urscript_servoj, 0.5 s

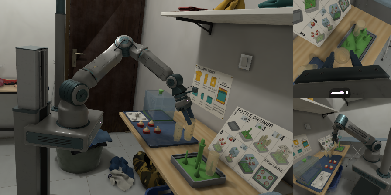R joints -56 50 -69 105 -122 -31 -10, 660 23 203, 50 -25 -83, -44 -90 1, 47. Torso joints 512. Base. Camera 421 -1071 625, 0 96 -29, 99 4 12
servoj([-0.9763, 0.8673, -1.2046, 1.8279, -2.1313, -0.5390, -0.1764])
rq_move(146)
set_torso([0.512])
set_base([0.000, 0.000, 0.0000])

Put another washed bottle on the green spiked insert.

servoj([-0.8874, 1.0860, -1.3610, 1.6087, -2.2102, -0.7858, 0.2516])
rq_move(169)
set_base([0.000, 0.000, -0.0002])
